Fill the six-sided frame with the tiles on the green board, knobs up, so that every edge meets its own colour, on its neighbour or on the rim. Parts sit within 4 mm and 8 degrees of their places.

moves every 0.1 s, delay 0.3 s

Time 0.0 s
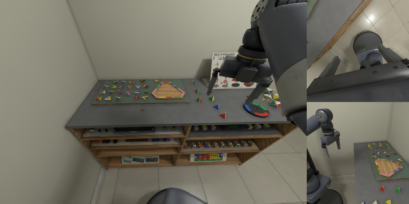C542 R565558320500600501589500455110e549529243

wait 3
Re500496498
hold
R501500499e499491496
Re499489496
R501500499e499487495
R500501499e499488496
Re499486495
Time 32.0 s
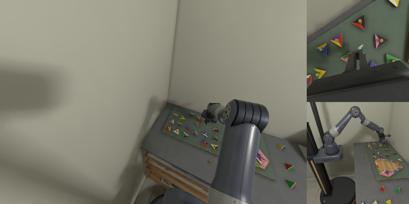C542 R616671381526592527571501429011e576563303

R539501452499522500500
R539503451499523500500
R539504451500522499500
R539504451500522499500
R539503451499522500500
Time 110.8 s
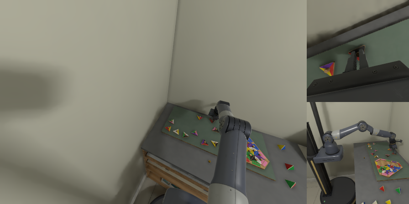C542 R635684401516595525585500447010e589598316

R505482485500509500500
R508483473500514500500
R512486461500520500500
R516489449500525500500
R519492440499528500500
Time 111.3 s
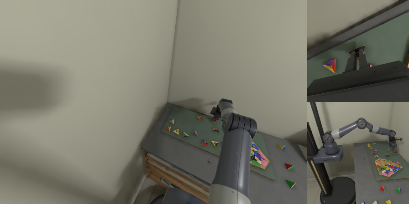C542 R636677396518595524579500439010e589591314

R520495436499530500500
R521498435499530500500
R520502435499530500500
R519505438500529500500
R516506447500526499500
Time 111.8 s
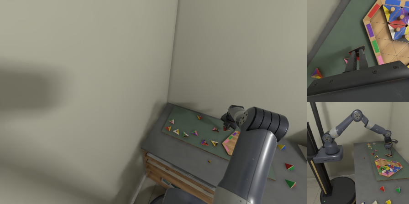C542 R647673363528595511536500407010e591569300

R512507459499521500500
R508509473499514500500
R505510484499508500500
R502506493500504500500
R500501497
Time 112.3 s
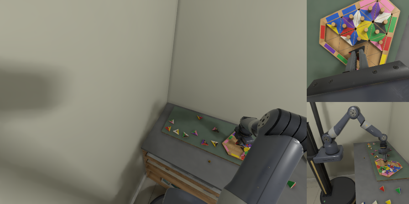C542 R655677338530595498494500400010e596565292

hold
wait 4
R499500500
hold
hold
R500499499
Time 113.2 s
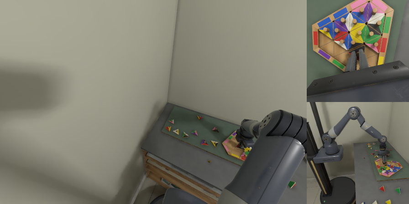C542 R655679337530595497490500401010e597566292

hold
R500502499
R500508499
R501511499
R503509499
R503505500
hold
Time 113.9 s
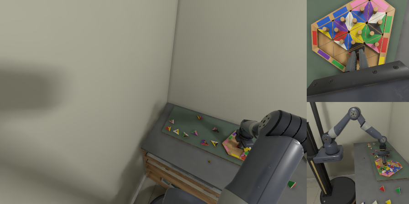C542 R655680337529596497490500400010e597567293

R500500499500500500514
hold
hold
hold
R499495499
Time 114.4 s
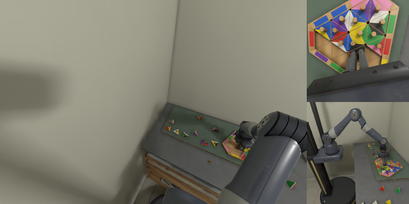C542 R656683337529596497490500400016e598569294

R499487499
R498484502500502500500
R495487506500506501500
R490492514501510503500
R484495523501515506500
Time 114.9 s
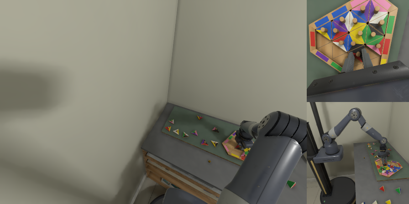C542 R656680337529596497490500401024e597567293

R478496532502520507500
R473496540503523508500
R469498545504525508500
R468502546505526508500
R470505542506525508500
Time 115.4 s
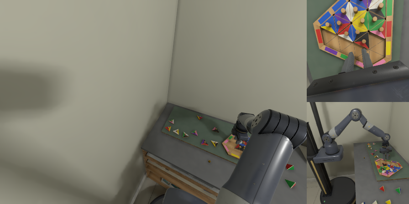C542 R650677347521598493468500405024e595570298

R475506535506522507500
R482506527505518505500
R488505518504513503500
R493503509503508502500
R498501503
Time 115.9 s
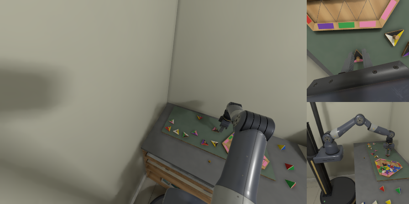C542 R634678370504600496429500430024e592582308

hold
R500499499500500500500
hold
hold
R500505499
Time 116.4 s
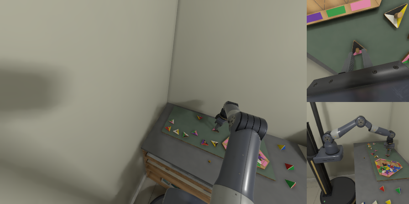C542 R631680376500600500420500440024e591586310

R500510499
R501511499
R501508500501500500494
R500505500
R499503499500500500479
hold
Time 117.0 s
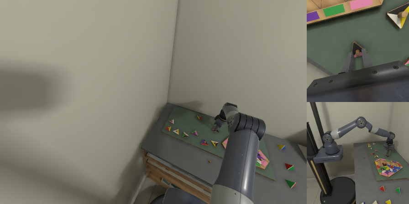C542 R631684376500600500420500440024e592588311

hold
hold
R500499499
R500493499
R500485498500499500500
R501481496500493500500
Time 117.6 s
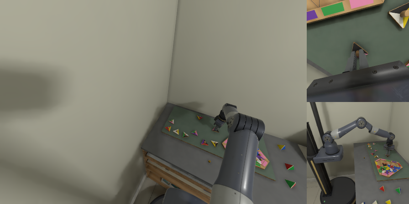C542 R631685376500600500420500440010e592589311

R503481493500486500500
R505485488500476500500
R507487483500467500500
R509491477500459501500
R511494473500453501500
